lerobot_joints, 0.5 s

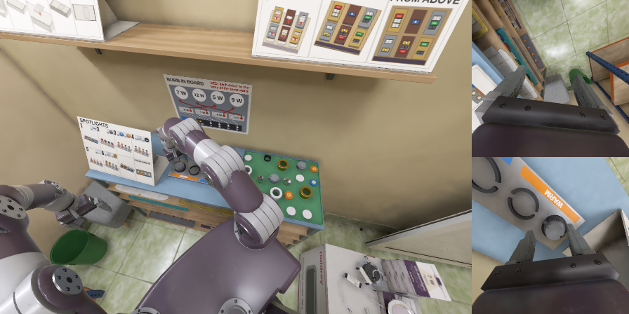R joints -1 58 21 52 0 50 6, 588 -175 75, 0 0 -100, 9 100 0, 63. L joints 5 48 9 82 0 42 -5, 536 229 129, 0 0 -100, 0 100 0, 94. Torso joints 744. Base. Head -42 53. Camera 0 -49 812, 45 -41 -80, -67 -74 0
{"right_j1.pos": -1.5, "right_j2.pos": 57.9, "right_j3.pos": 20.6, "right_j4.pos": 51.8, "right_j5.pos": 0.2, "right_j6.pos": 49.8, "right_j7.pos": 6.5, "right_grip.pos": 67, "left_j1.pos": 4.9, "left_j2.pos": 47.6, "left_j3.pos": 9.0, "left_j4.pos": 81.6, "left_j5.pos": -0.1, "left_j6.pos": 41.9, "left_j7.pos": -4.8, "left_grip.pos": 100, "t1.pos": 743.8, "forward.pos": 0.0, "left.pos": 0.0, "turn_left.pos": 0.0, "pan.pos": -42.3, "tilt.pos": 52.8}

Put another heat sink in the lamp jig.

{"right_j1.pos": 5.1, "right_j2.pos": 36.5, "right_j3.pos": 31.4, "right_j4.pos": 81.3, "right_j5.pos": -0.1, "right_j6.pos": 31.3, "right_j7.pos": 14.3, "right_grip.pos": 67, "left_j1.pos": 4.8, "left_j2.pos": 46.6, "left_j3.pos": 11.2, "left_j4.pos": 80.1, "left_j5.pos": -0.1, "left_j6.pos": 42.0, "left_j7.pos": -4.8, "left_grip.pos": 100, "t1.pos": 744.7, "forward.pos": 0.1, "left.pos": 0.0, "turn_left.pos": 0.0, "pan.pos": -42.1, "tilt.pos": 52.7}
